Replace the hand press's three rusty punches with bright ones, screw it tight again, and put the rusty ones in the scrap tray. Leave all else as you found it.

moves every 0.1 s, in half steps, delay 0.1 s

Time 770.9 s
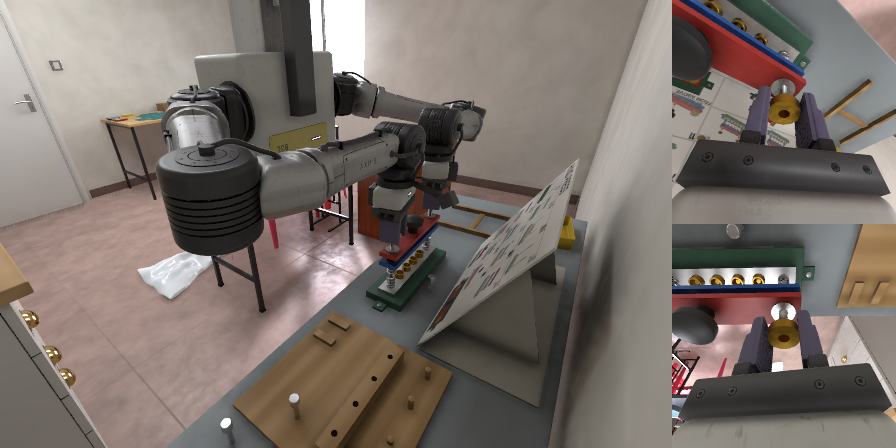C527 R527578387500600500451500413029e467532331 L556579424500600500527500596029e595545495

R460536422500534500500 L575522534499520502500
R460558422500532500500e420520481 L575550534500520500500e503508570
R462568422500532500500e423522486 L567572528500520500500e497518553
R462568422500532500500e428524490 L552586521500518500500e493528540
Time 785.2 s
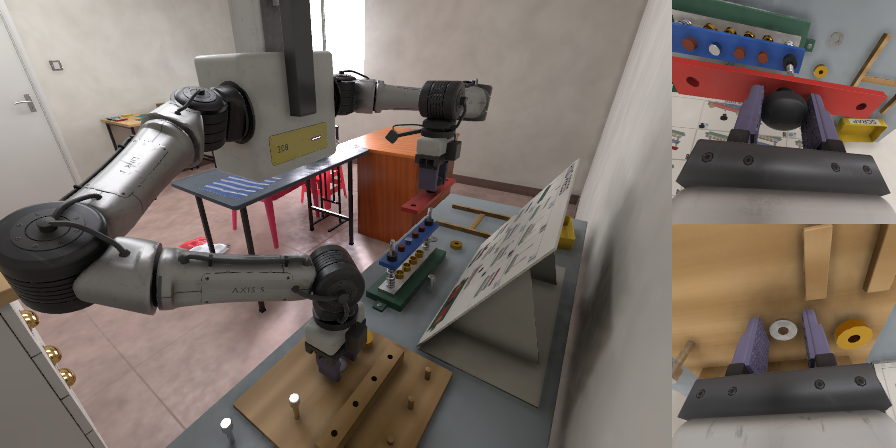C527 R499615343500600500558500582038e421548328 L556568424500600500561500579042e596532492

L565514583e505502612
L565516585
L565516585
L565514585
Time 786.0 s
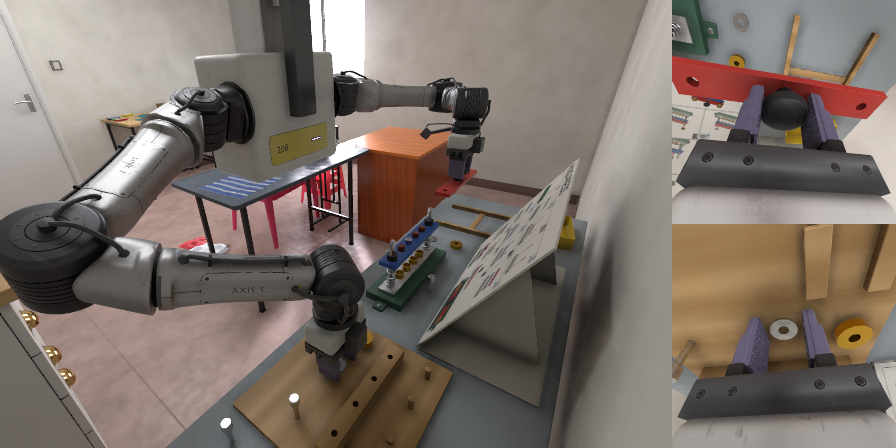C527 R499615342500600500558500582038e421548328 L585575461500600500561501579042e593534540

L549556566
L533580543e479512536
L519596522500502500500e490518514
L506598508
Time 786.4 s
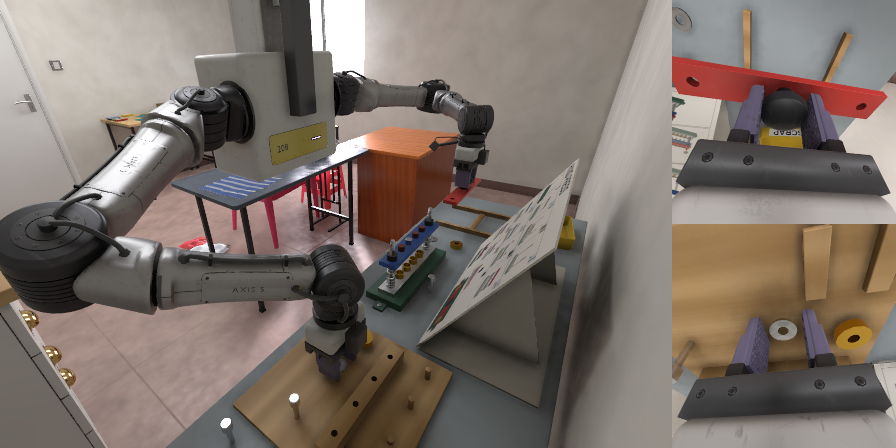C527 R499615343500600500558500582038e421548328 L594589474499600500561500579042e587535554

L502590501
L498564499
L500540500500500500514
L500516500
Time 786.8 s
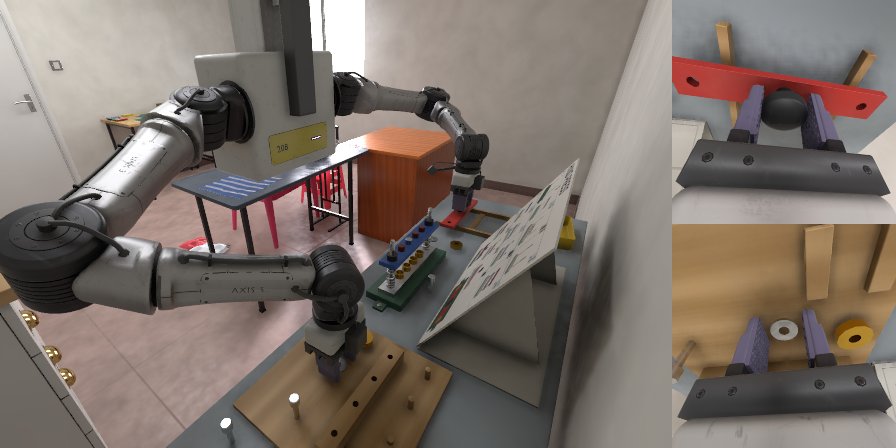C527 R499615342500600500558500582038e421548328 L594607474499600500562500578042e586541553

L501502498
hold
hold
hold
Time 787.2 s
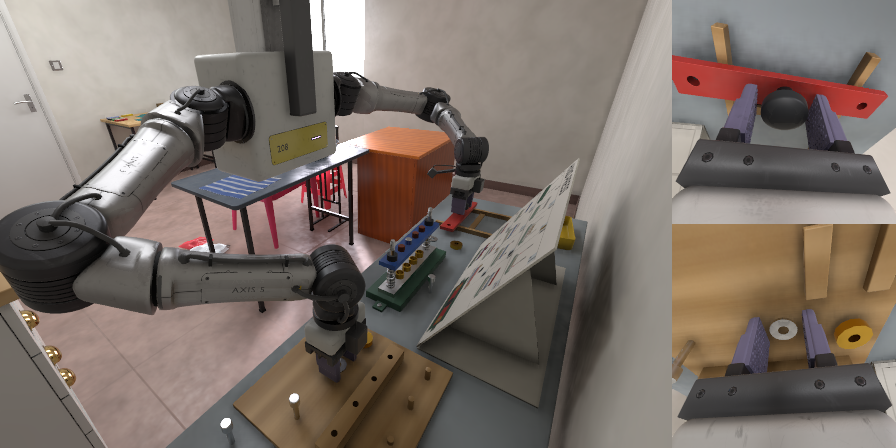C527 R499615342500600500558500582038e421548328 L595608474499600500562500578056e586542553

hold
hold
L500474500
L498446499
L490424493
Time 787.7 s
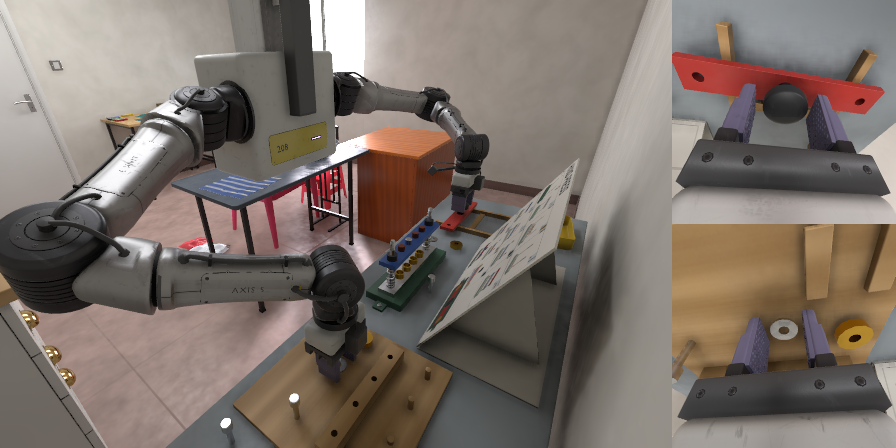C527 R499615342500600500558500582038e421548328 L595604474499600500562501578056e586541553

L478416481500498500467
L456430464e516482473
L436452448e525492451
L424472438
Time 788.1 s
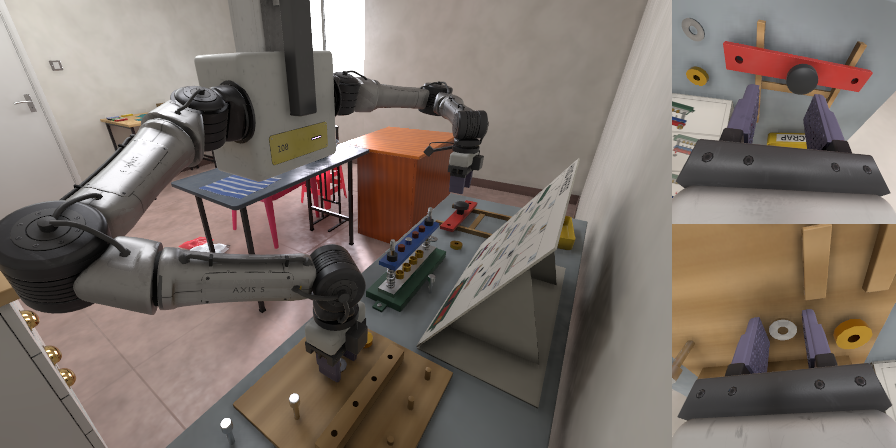C527 R499615342500600500558500582038e421548328 L588588469500600500561500579045e588537552

L419482435
L419486433
L424486432
L426486431
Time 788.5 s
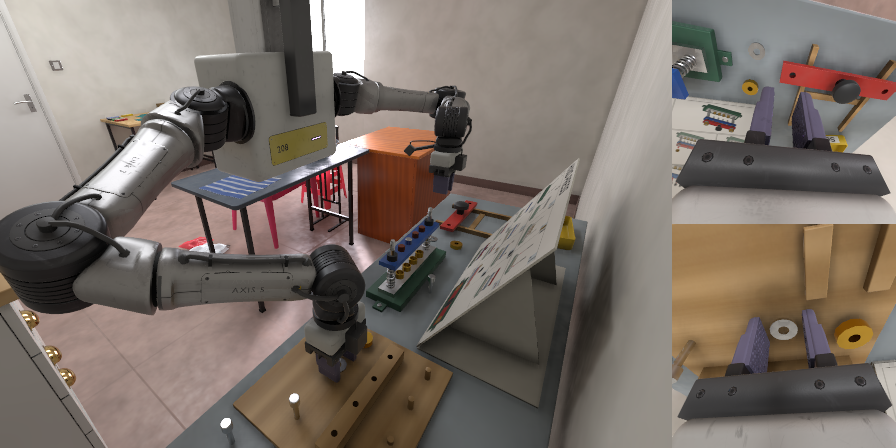C527 R499615342500600500558500582038e421548328 L568584453500600500561500579023e595540530

L430486426e515504390
L434486420
L438486418
L443486415
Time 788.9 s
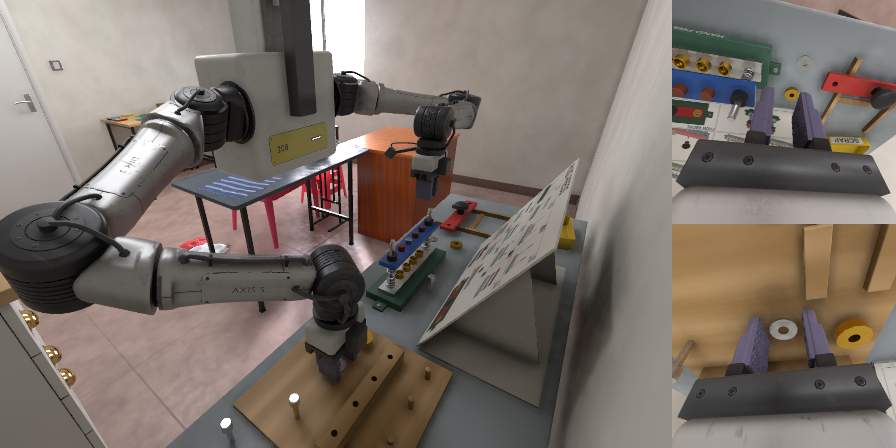C527 R499615342500600500558500582038e421548328 L555581438500600500561500579023e597541511

L448486412
L451486409
L456484408
L458486407
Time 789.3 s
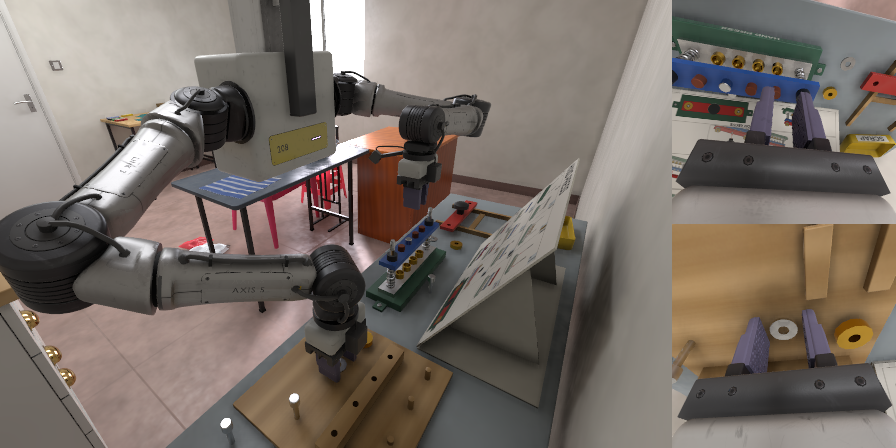C527 R499615342500600500558500582038e421548328 L544578419500600500561500579023e594541486

L460492407
L464516417e463500420
L469540428
L481550457
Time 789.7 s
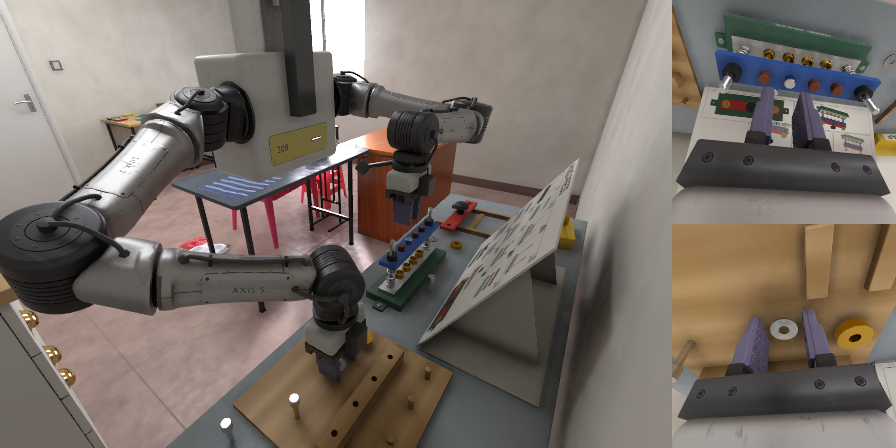C527 R499615342500600500558500582038e421548328 L535579400500600500561500579023e586540466

L494548484
L501530498
L502510501500498500500
hold
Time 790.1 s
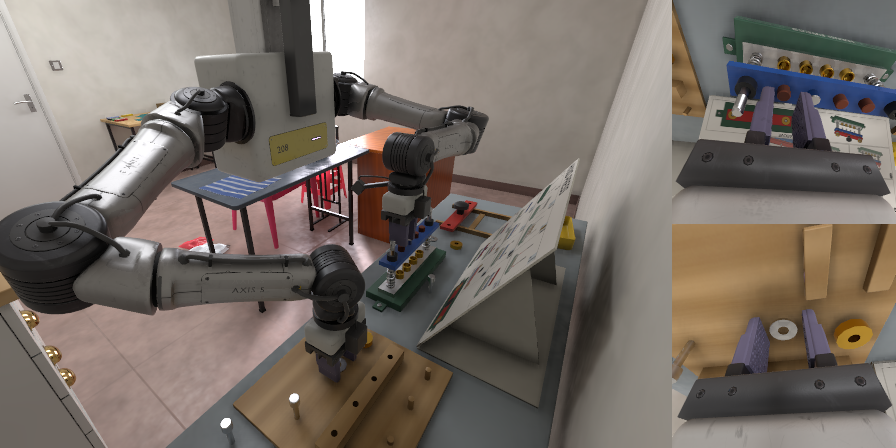C527 R499615342500600500558500582038e421548328 L534587396500600500561500579023e582545461

hold
L500512500
L499524502
L499528502
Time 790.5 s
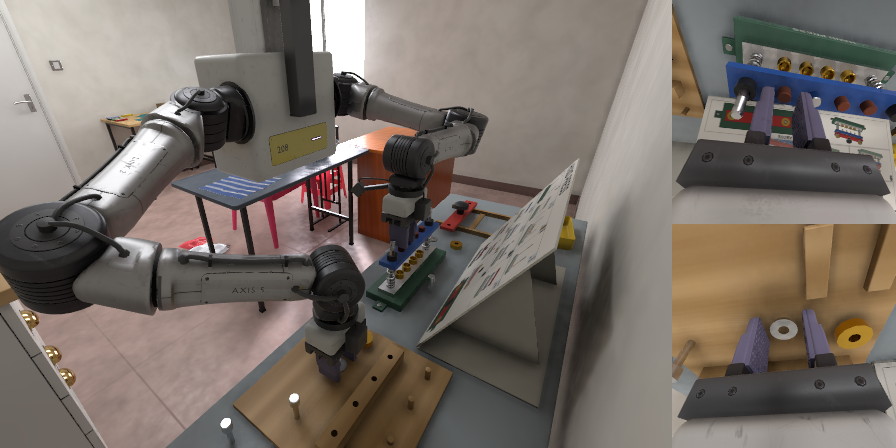C527 R499615342500600500558500582038e421548328 L534589396499600500560500580023e582546461

L500522500498502499500
L501512498
L500504500
hold
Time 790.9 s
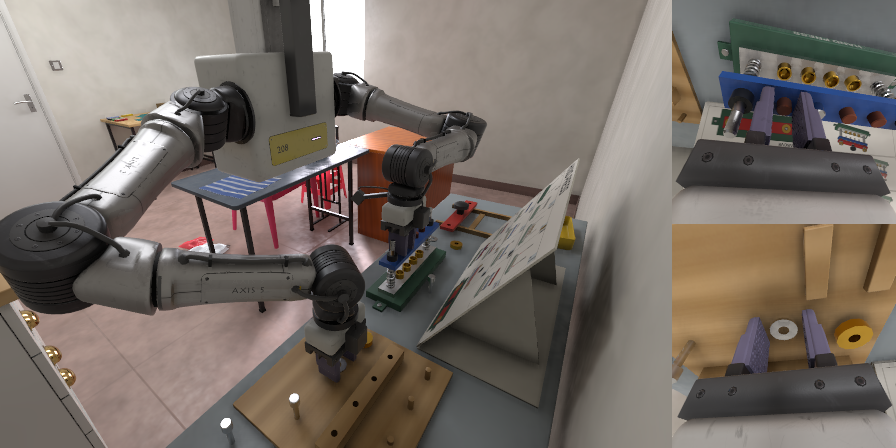C527 R499615342500600500558500582038e421548328 L534592396500600499561501579023e582548462

L500500500500500500477
hold
hold
hold
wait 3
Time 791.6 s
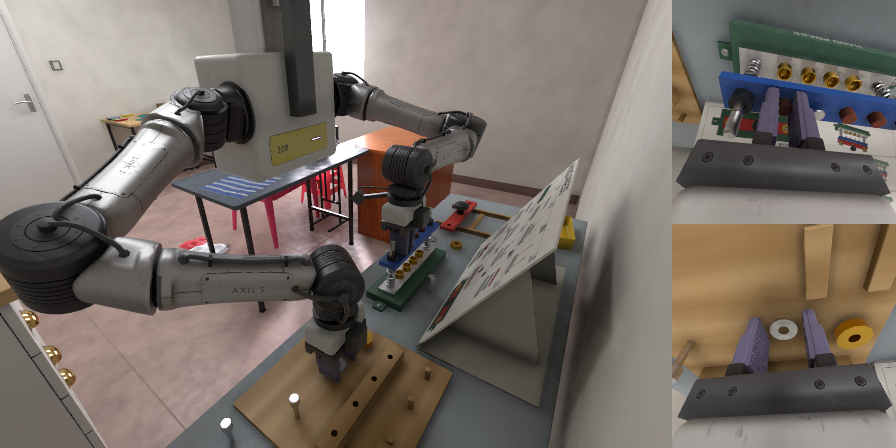C527 R499615342500600500558500582038e421548327 L534592396500600499561501579013e582548462

hold
R500474500500502500500 L500472500
R502444501500504500500 L500444500
R516422511498506499500 L501420498501498498500
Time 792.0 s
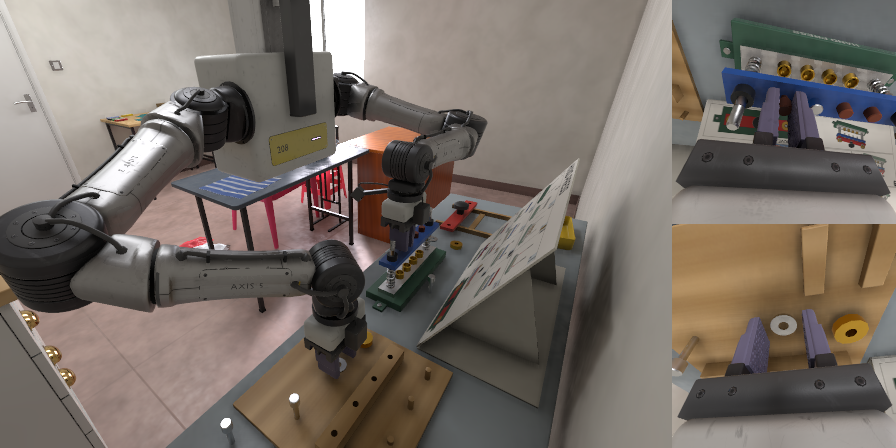C527 R499611342500600500559500581038e421547327 L534588396500600499561501579013e582547462

R528414525500506500488 L508412502499498498500
R547426545500506500500 L538426519497498495500
R562446558500508500500e574492494 L574452538495498494500e535462558
R572470569500508500500e591500501 L594482548496496493500e544478579
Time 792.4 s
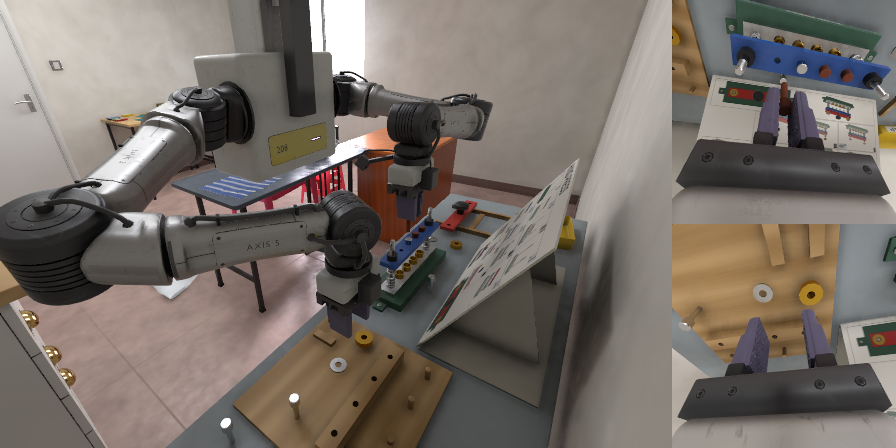C527 R506595349500600499563500578038e426543326 L539572398502600498560500580013e585538463

R575486572500506500500e598508507 L596502549496496493500e538494586
R575496572502506501500e602514515 L594516548495498494500e531504586
R575496572502506501500 L594518548495498494500
R577498572500506500500 L596518549496496493500
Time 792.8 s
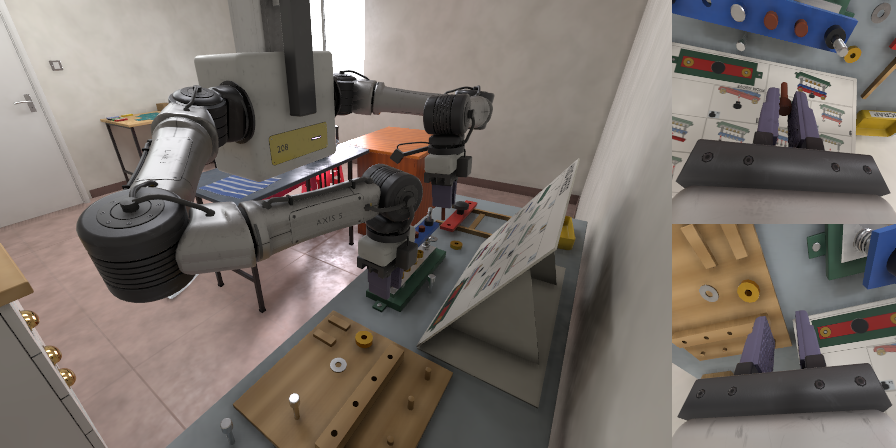C527 R523592364500600500567500575026e447544327 L560573408507600494558501581013e593535481

R577498572500506500500 L596514549496496493500
R575498572500508500500 L594516548496498493500
R574502569500508500500 L594516548496498493500
R567524563501506498500e579514544 L596516549496496493500e503496576
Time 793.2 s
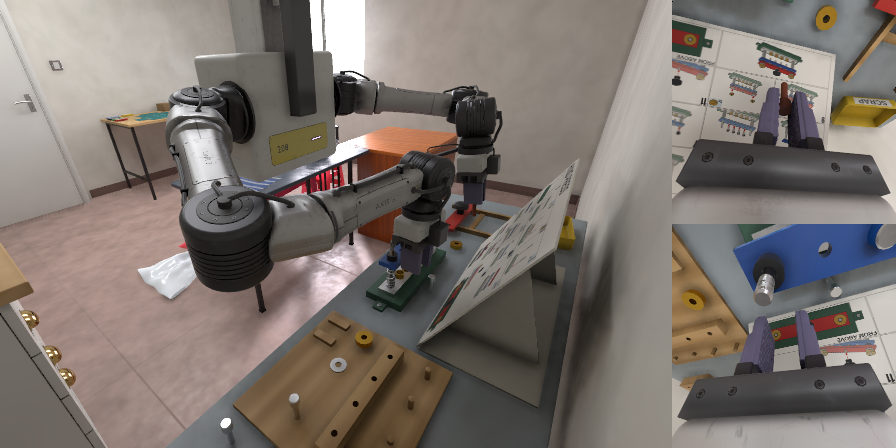C527 R539591380499600500571500571026e468547334 L581576419512599491557500582013e597537499

R555548553501506498500 L594514548496496493500
R532554532 L592516548496498493500
R511550513500504500500 L594518548495498494500
R502530501 L594516548496498493500
